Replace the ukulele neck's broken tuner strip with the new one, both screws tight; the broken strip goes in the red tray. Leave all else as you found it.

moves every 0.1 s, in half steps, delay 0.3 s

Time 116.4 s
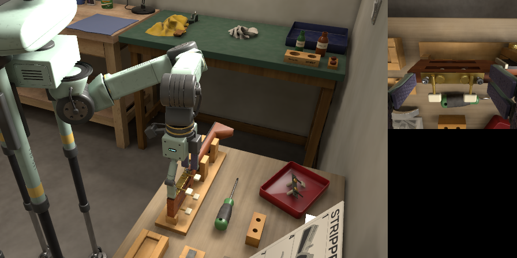C535 R496645404502600499537500593104e497604493

R500480500
R504454498500492500460
R516426495500476500460
R525408492500464502460
R527398490498460502460
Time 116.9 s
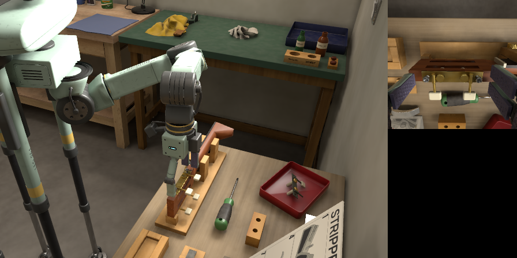C535 R496643405502600499537500593104e496604493

R529402490500460500463
R533402491500458500500
R539408487500454500500
R552414484500450500500
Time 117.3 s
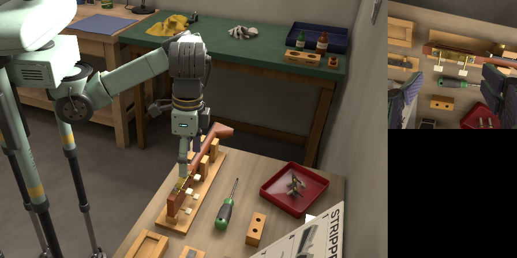C535 R500625403502600499515501599080e493594489

R562446481500446500500
R570496480500442500500
R566544482500440500500
R545580486500442500500
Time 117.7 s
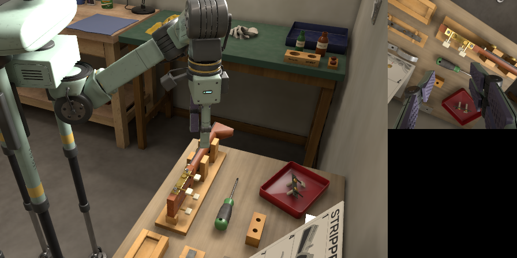C535 R509605401501600499481501598052e488583480

R527600492500444500500
R516606497500448498500
R510606497500452498500
R506602499500454500500
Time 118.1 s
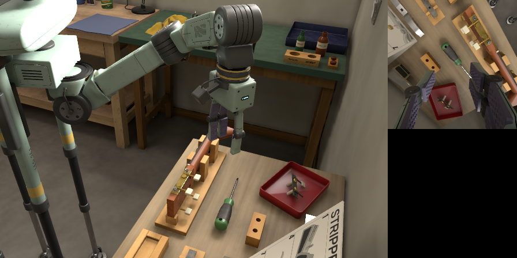C535 R521611397500600500443500582052e489585474

R504606498498454502500e528556521
R502606500498456500500e528562521
R500580500500466500500
R500538500
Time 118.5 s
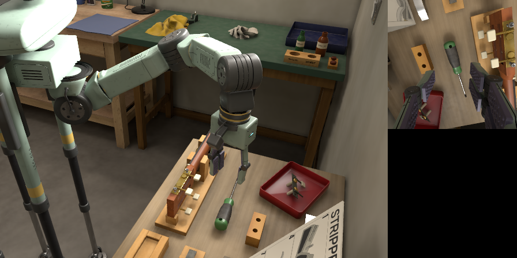C535 R524633396501600501417500556052e493592479

hold
hold
R498512500512500497500
R498526500525498492500
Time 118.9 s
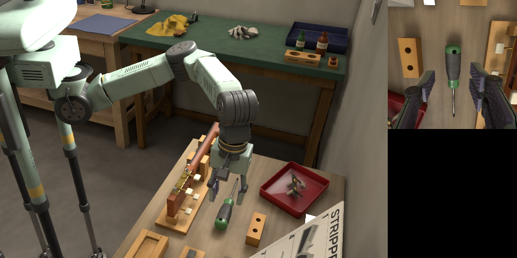C535 R524649396500600501406500535052e497600481

R498532496531498489500
R498532498531498487500
R498538500529500488500
R498544500525500490500
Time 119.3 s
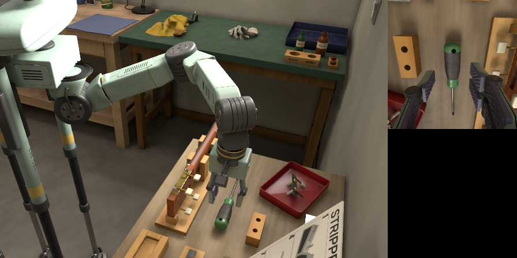C535 R524652396503600509406499534052e496600477

R500546500515500493500
R500542500
R500526500500500500500
hold
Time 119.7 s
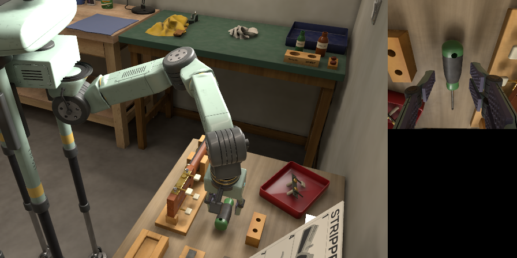C535 R524660396510595530406500533052e496600466

hold
R500498500500500500460
R500500500500500500460
R500500500500500500460
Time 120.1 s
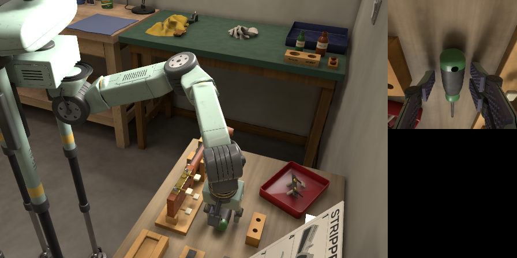C535 R524666396511594532406500533052e497603465

R500500500500500500460
R500500500500500500460
hold
hold
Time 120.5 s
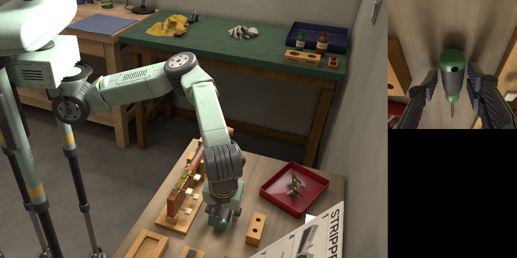C535 R524666396511594532406500533040e497603464

hold
hold
hold
R499472494486500505500
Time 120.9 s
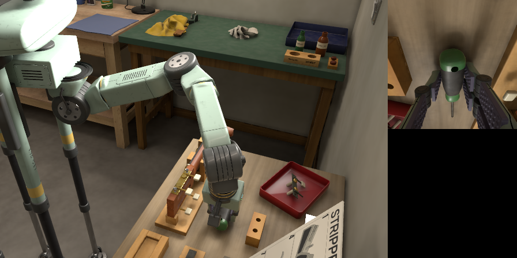C535 R524666396511594532406500533032e497603464

R495446490471500510500
R497434492465500513500
R497440494465500513500
R499444494465500513500
R500446498465500513500
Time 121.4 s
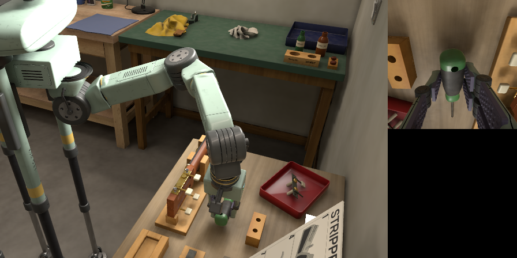C535 R523659395507598519406500533032e497601469

R502450502467500513500
R502454504467500513500
R501458506465500513500
R503460510465500513500
